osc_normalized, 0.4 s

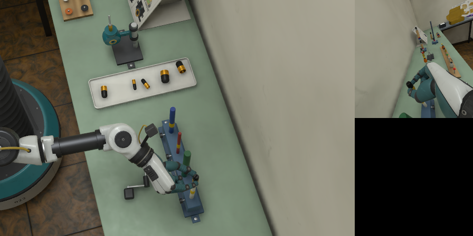R 482 -762 219, 81 -29 -52, -34 -94 -1, 5, tips 15 32 124, 16 58 125, 7 45 63, -10 43 56, -22 42 51. Base. Camera 155 -1171 1708, 23 36 -91, 88 -47 4

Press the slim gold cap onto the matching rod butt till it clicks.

[-0.003, -0.002, -0.010, 0.000, 0.000, 0.000, 1.00, 0.008, 0.028, -0.012, 0.006, -0.025, -0.015, 0.000, 0.000, 0.000, 0.000, 0.000, 0.000, 0.000, 0.000, 0.000, 0.000, 0.000, 0.000]
